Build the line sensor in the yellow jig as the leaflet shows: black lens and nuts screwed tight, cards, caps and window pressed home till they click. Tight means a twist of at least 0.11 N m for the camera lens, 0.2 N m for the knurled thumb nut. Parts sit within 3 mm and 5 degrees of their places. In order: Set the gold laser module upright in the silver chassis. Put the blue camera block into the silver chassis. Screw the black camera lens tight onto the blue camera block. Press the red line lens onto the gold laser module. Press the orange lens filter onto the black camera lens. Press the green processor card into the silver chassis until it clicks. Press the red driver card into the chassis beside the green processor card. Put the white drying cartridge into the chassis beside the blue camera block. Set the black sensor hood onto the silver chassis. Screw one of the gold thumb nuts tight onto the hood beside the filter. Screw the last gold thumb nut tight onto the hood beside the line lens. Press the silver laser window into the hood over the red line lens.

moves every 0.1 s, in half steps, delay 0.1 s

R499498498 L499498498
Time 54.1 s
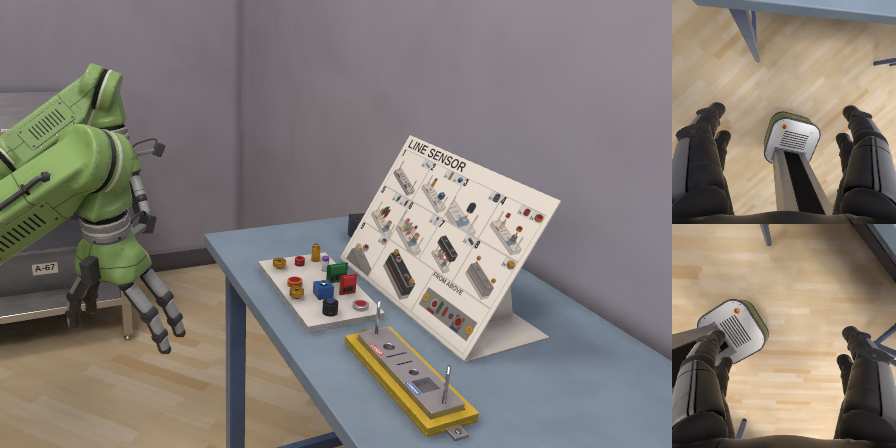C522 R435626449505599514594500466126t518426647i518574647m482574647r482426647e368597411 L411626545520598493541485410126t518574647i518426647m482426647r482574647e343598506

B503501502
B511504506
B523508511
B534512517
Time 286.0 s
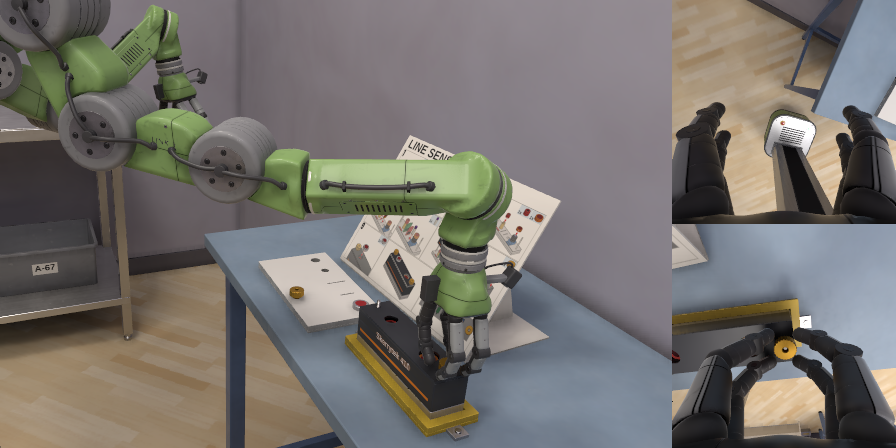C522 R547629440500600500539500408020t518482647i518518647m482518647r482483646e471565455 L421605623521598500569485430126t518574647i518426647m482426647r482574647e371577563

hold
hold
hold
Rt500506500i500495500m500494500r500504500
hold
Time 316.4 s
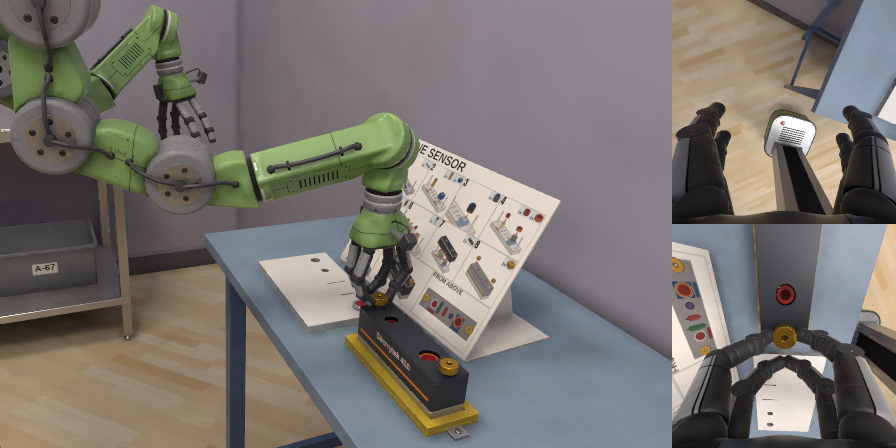C522 R525629488500600500411500455019t518483645i518518646m482505646r482495646e450578474 L421605623522598500569485430126t518574647i518426647m482426647r482574647e372578564

R513500499501612502500
R514500496501614502500
R512502493500616500500
R510500490500614500500
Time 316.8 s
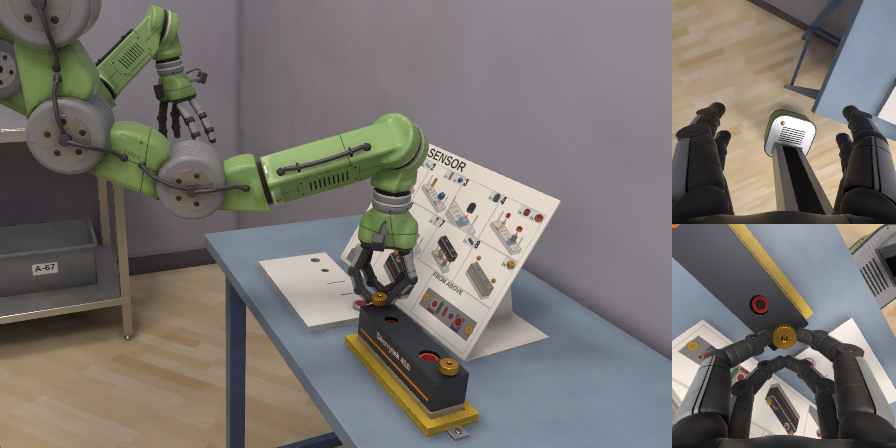C522 R528629488500600500406500535019t518483645i518518646m482505646r482495646e453580474 L421605623521598500569485430126t518574647i518426647m482426647r482574647e372578564

R509500488502614499500
R505500485502614499500
R503500485500614500500
R500500484500614500500
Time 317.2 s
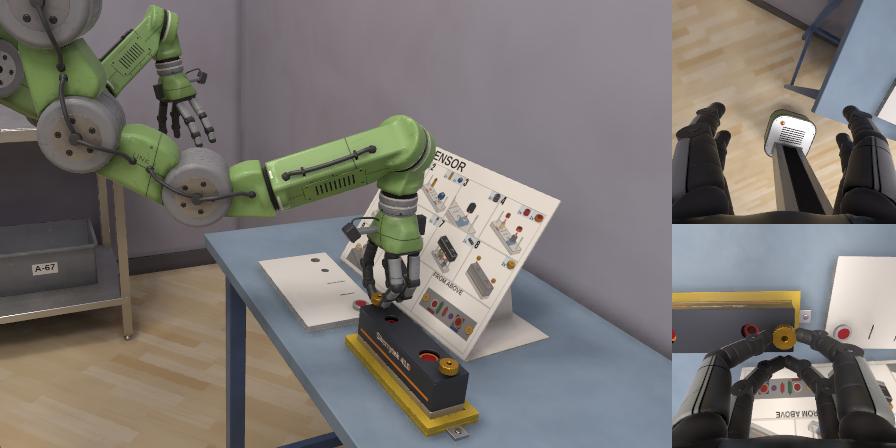C522 R531629485500600500465500594019t518483645i518518646m482505646r482495646e456582473 L421605623522598500569485430126t518574647i518426647m482426647r482574647e372578564

R495500484500614500500
R493500483500612500500
R489500485500614500500
R487500489500614500500
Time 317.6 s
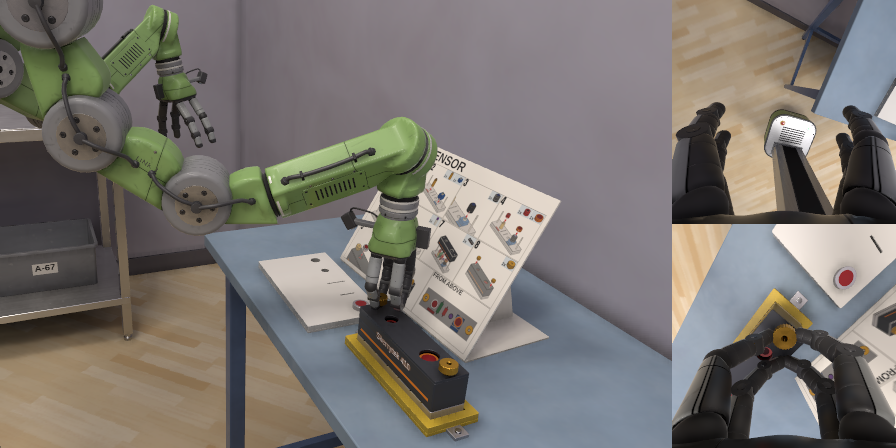C522 R530629482500600500547500588019t518483645i518518646m482505646r482495646e456585472 L421605623521598500569485430126t518574647i518426647m482426647r482574647e372578564

R485500490500614500500
R484500493500612500500
R482500497500614500500
R481500499500614500500
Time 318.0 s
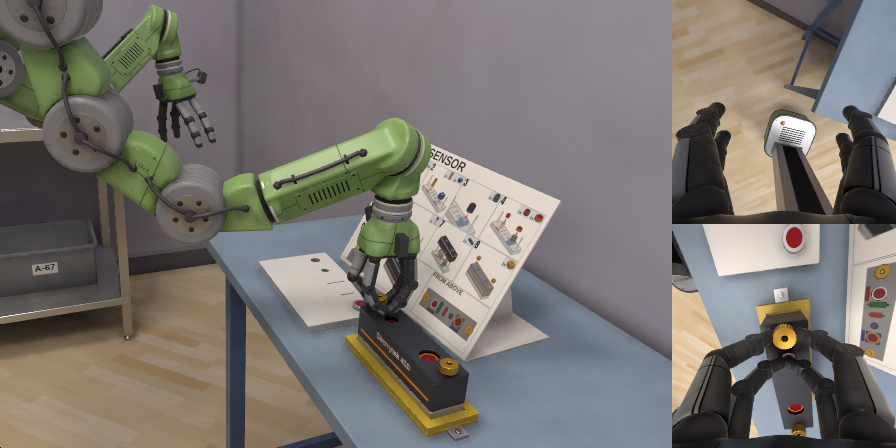C522 R527629480500600500597500522019t518483645i518518646m482505646r482495646e454588471 L421605623522598500569485430126t518574647i518426647m482426647r482574647e372578564

R483500503500612500500
R484500505500606500500
R489500504500566500500
R496500500500524500500
